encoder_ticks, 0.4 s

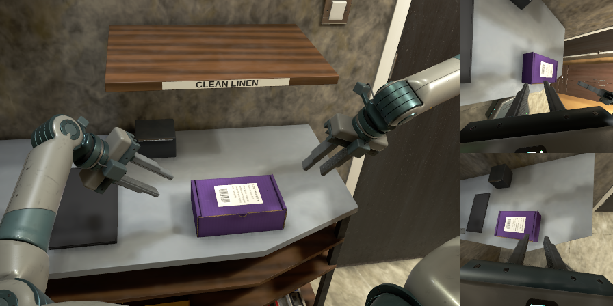R joints 114 36 -103 132 -105 68 -59, 548 -74 197, 45 23 -86, -25 -90 -37, 40. L joints 73 56 -60 86 120 -80 30, 647 276 179, 3 -74 -67, 3 -67 74, 40. Torso joints 665. Base. Camera -90 502 827, 71 -38 -59, -43 -90 6
3341,2461,877,3549,858,2818,1372,40,2874,2688,1367,3027,3417,1139,2388,40,665,0,0,2048

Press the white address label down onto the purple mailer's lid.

done
